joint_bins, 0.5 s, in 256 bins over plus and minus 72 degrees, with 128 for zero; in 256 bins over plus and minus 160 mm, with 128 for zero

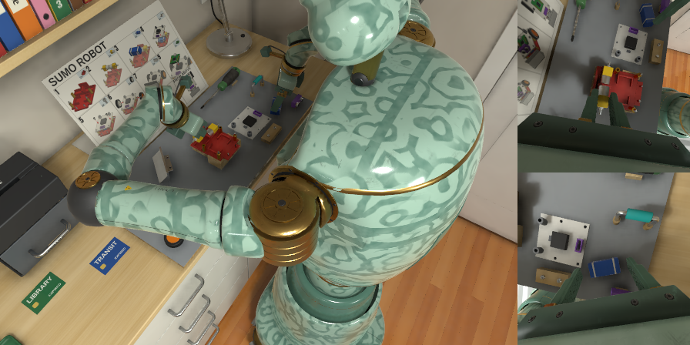R joints 103 71 -124 133 -140 65 30, 388 -276 56, 26 12 -96, 41 -91 -1, 80. L joints 92 26 -99 98 -103 61 -38, 476 -7 105, 0 -48 -88, -100 -1 1, 20. Torso joints 302. Base. Camera -42 491 897, 31 -49 -82, -84 -55 1

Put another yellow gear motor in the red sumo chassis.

122 126 128 126 122 125 135 186 125 128 127 127 126 125 129 0 128 128 128 128
